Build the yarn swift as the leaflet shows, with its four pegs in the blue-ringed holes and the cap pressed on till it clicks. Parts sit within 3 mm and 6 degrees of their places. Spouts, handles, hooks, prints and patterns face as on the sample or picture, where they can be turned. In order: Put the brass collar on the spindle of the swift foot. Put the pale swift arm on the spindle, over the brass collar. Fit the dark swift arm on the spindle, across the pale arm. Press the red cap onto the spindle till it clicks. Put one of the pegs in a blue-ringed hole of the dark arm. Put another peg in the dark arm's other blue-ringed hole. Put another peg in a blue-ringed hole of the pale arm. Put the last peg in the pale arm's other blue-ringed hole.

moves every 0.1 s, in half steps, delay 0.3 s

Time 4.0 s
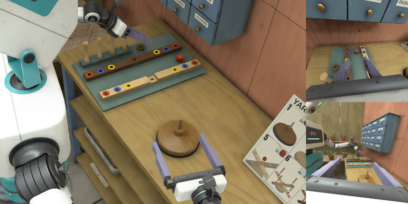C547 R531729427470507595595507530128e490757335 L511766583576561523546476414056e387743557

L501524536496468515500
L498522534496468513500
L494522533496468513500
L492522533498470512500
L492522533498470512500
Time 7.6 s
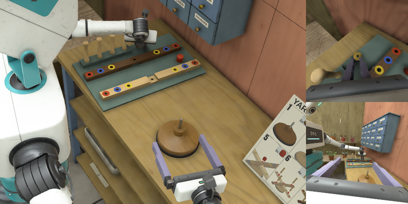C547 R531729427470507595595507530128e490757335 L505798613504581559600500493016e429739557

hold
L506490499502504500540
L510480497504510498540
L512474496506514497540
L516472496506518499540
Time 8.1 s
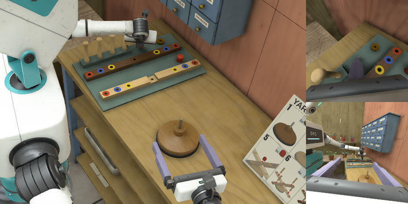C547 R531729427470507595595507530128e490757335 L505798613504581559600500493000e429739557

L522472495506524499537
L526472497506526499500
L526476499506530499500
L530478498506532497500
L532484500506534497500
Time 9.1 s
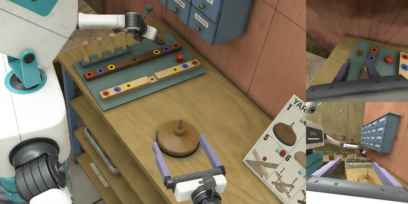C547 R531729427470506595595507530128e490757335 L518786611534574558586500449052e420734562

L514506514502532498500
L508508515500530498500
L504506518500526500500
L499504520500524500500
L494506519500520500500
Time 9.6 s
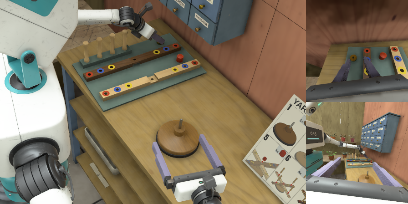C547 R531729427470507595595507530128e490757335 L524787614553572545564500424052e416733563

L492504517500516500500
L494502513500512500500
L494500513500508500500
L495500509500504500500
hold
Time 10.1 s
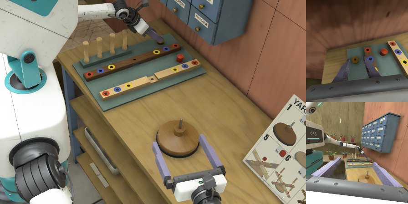C547 R531729427470507595595507530128e490757335 L524788619561572533547500412052e415731564

hold
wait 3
L498502498
hold
hold
hold
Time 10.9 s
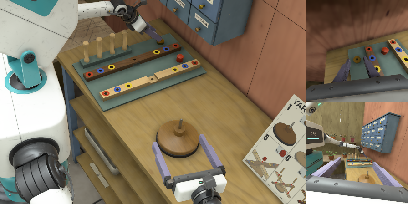C547 R531729427470507595595507530128e490757335 L523788621563572530544500410052e415731564

L504504503
L511510507
L519518510
L526524515
L526530515
L522530513502502502500
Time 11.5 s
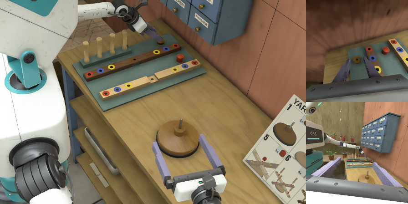C547 R531729427470507595595507530128e490757335 L524790621563572530544500410052e417732563

L513524508
L504514503500500500460
L498508500500498500460
L500504498500500500460
L500502500500500500500
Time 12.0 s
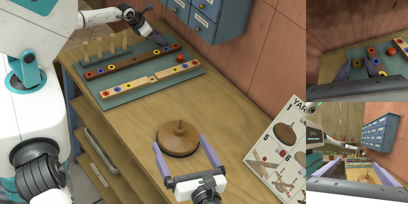C547 R531729427470507595595507530128e490757335 L530797624562572530543500410052e428735559

L500500500500500500465
hold
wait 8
L494488501500494500500
L488474500500488500500
L484462482500486500500
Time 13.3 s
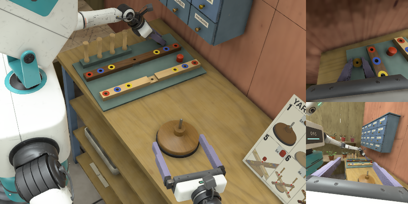C547 R531729427470507595595507530128e490757335 L529798624562572530543500410034e428736559

L484458456500488500500
L493462428500496500500
L506468408498504498500
L515474395498512498500
L518478391498516500500
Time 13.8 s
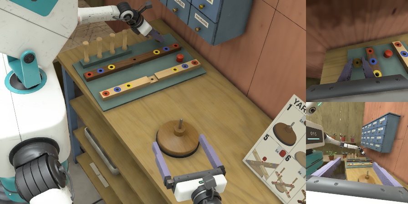C547 R531729427470507595595507530128e490757335 L526791620559572536551501414034e419732563

L518480391500520500500
L518480389500522500500
L516480389498522500500
L514480389498522500500e502494502
L512480390500520500500e506494501
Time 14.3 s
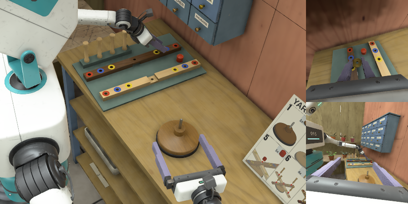C547 R531729427470506595595507530128e490757335 L529784592563572530542501409034e412731564

L508478392500518500500
L506478392498516500500
L506478394498514500500
L508478392500514500500
L506478392500512500500
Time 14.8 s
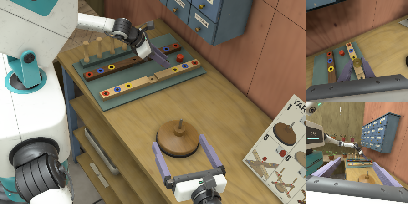C547 R531729427470507595595507530128e490757335 L532778562567572517524501403034e412730564

L506476392498512500500
L506478394500512500500
L506478394500512500500e554510483
L506478394500510500500e560508480
L504478395500508500500
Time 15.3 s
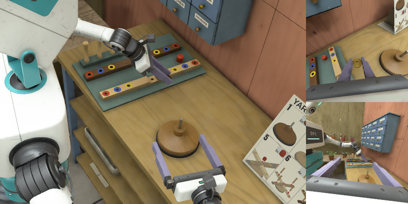C547 R531729427470507595595507530128e490757335 L533772532569572509512500401034e421734562

L504480395498508500500
L505482399498508500500
L506488404500508500500
L504498423500510500500
L503508447500510500500
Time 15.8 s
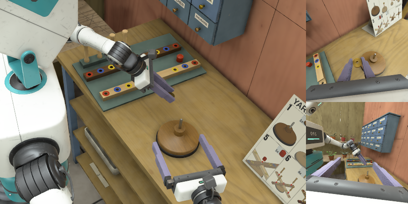C547 R531729427470507595595507530128e490757335 L534766503569572502503500400034e437737555

L501512474
L499512492
L500508498
hold
hold
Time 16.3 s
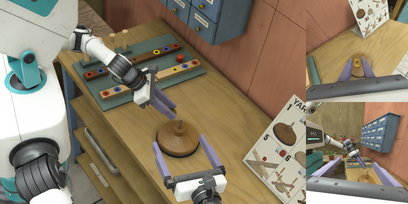C547 R531729427470507595595507530128e490757335 L534766485569572498496500400034e448740547

hold
hold
hold
L500498502
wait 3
L508500499
L518500500
L532502498
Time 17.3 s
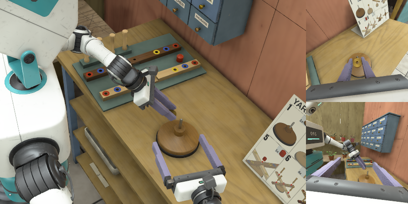C547 R531729427470507595595507530128e490757335 L534767485569572497496500400034e447741547

L542506497
L536510495
L522514497
L510520501
L502524500
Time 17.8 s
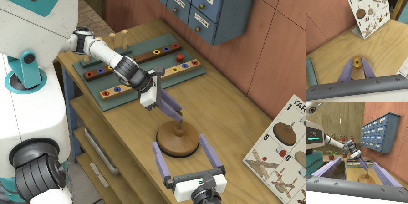C547 R531729427470507595595507530128e490757335 L541768485569572497496500400034e451741544

L500532500
L500538500
L498540502
L498536500
L500528500
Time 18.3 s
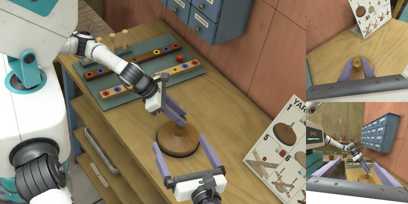C547 R531729427470507595595507530128e490757335 L544774484569572497496500400034e451743543

L500518500
hold
hold
hold
L500500500500500500520
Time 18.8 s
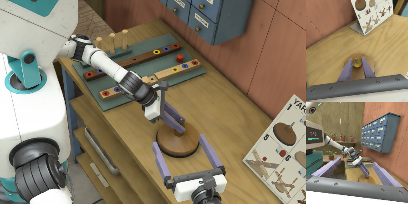C547 R531729427470507595595507530128e490757335 L544782484569572497496500400034e448747542

hold
hold
hold
hold
hold
hold
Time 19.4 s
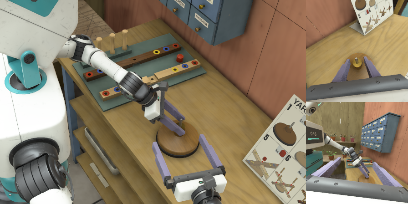C547 R531729427470507595595507530128e490757335 L544782485569572497496500400054e448747542

hold
L500490500
L498480500500498500491
L484468500500496502500e507482507
L466460502499492504500
L441460514499484506500
L425466528499480506500
L428480554499478508500
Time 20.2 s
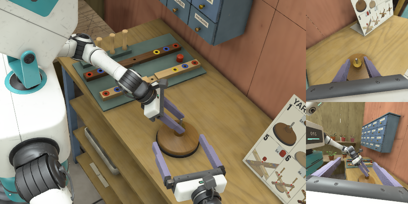C547 R531729427470507595595507530128e490757335 L542778484569572498497500400054e449745543

L442496580497476510500
L456506596497478508500
L465510601499482508500
L471512601499484506500
L475514602499482506500
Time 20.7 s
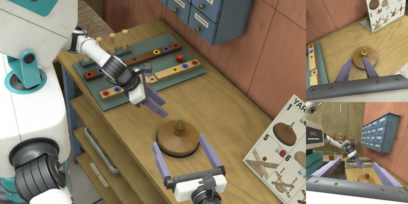C547 R531729427470506595595507530128e490757335 L525771496564577509515499401045e442742549

L477514602499482506500
L477514602499484506500
L477516602499486506500e446468521
L477516600499486506500
L478518594499486506500
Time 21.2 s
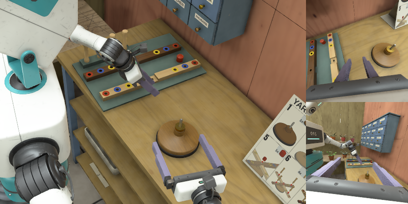C547 R531729427470506595595507530128e490757335 L518774524557581518532498405045e424737560

L479522585499484506500
L484526563501484504500
L491526538501488504500
L496522517
L499514504500498502500
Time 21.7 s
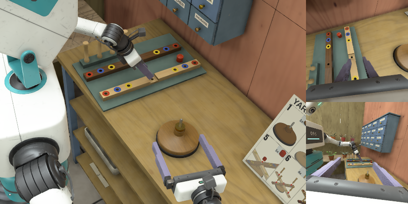C547 R531729427470507595595507530128e490757335 L512779550549584524545499410045e411731564

L500506500500498500500
hold
hold
L500508498
L500518498
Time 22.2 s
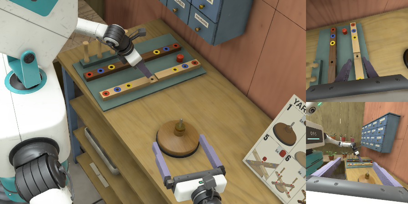C547 R531729427470507595595507530128e490757335 L511784556546585526550500413045e410731564

L500532500
L498542500500502500500
L500546498
L500542498
L500530500
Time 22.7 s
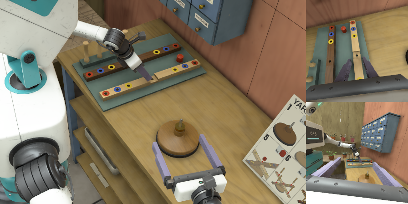C547 R531729427470507595595507530128e490757335 L511789555546585526550500413045e410733564

L500520500500500500460
L500510500500500500460
L500504500500500500460
L500500500500500500465
hold
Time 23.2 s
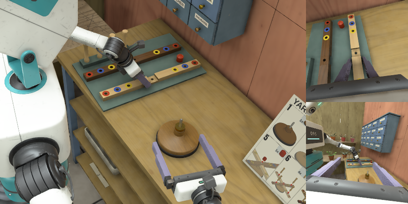C547 R531729427470507595595507530128e490757335 L511798555546585526549500413041e409736563

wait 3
L500492500
L500480500
L502464498500506500500
L503454496500514498500
L509452489502524498500
L514456480502530498500
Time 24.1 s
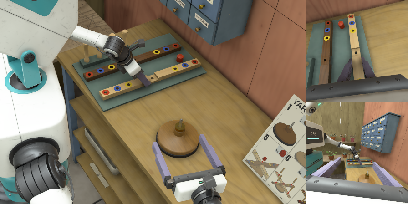C547 R531729427470507595595507530128e490757335 L511796555546585526549500413035e409736563

L520462469500534500500
L523466463500536500500
L529466456500536498500
L532468451500536498500e524492501
L535470445502536498500
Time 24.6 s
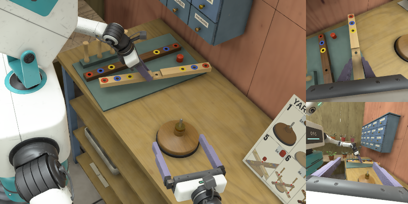C547 R531729427470507595595507530128e490757335 L514784549551585512524500403035e408730565

L536470439502536498500
L538472437500536500500
L538474439500536500500
L537478441500536498500
L533478445500536498500
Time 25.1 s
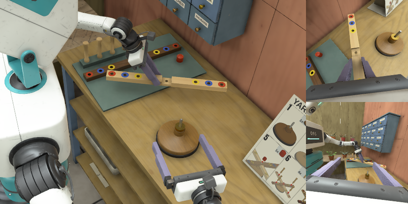C547 R531729427470507595595507530128e490757335 L523776534553585494489501401035e416730564

L535478441500536498500
L540476432500536498500
L543474428500536498500
L543474430500536498500
L538480437500536498500
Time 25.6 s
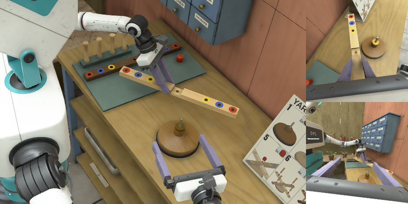C547 R531729427470507595595507530128e490757335 L533770518547585476455500411035e431731560

L531486444500536498500
L524492454500534498500
L518496465500532498500
L510502481498524500500
L503506492500516500500
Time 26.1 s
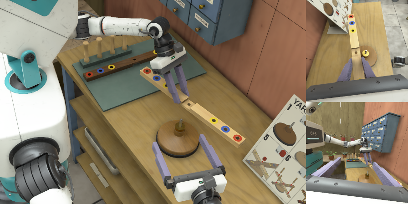C547 R531729427470507595595507530128e490757335 L543765500536585461426500432035e449729551

L502508498500508498500
L500510498500504500500
hold
hold
hold
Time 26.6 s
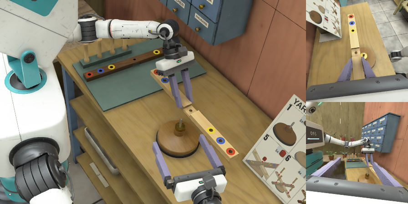C547 R531729427470507595595507530128e490757335 L545767496529585455416501446035e455729546

L492498497
L483500490
L471504482
L467506478
L474512485
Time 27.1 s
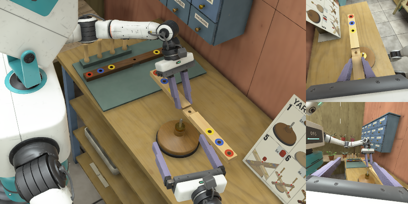C547 R531729427470507595595507530128e490757335 L543767495529585456416500446035e455729546

L487518494
L494526497
L498530498
L500534500
L500536500
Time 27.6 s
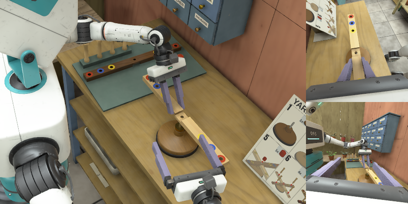C547 R531729427470507595595507530128e490757335 L537771492529585456416500446035e450732549

L500528500
L500516500
L500508500
hold
hold
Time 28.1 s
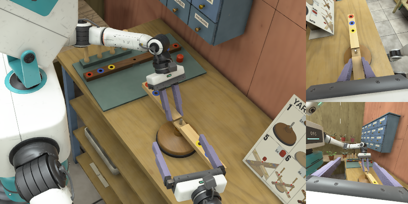C547 R531729427470507595595507530128e490757335 L537780492528585455416500446035e449735548

L500502500500500502517
hold
L500502500500500500500
hold
hold
hold
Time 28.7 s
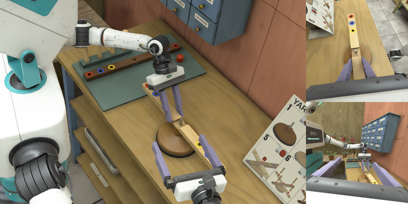C547 R531729427470507595595507530128e490757335 L537780492528585455416500446048e449736548

L500490500
L500480500500500500494
L499470504500494500500
L493468511500488502500
L480468535501478504500
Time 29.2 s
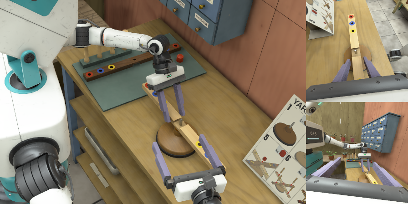C547 R531729427470507595595507530128e490757335 L537779492529585455416500446052e449736548

L467470559501470504500
L457474572501468504500
L455480572501470504500
L460488568501468506500
L466492565501466506500
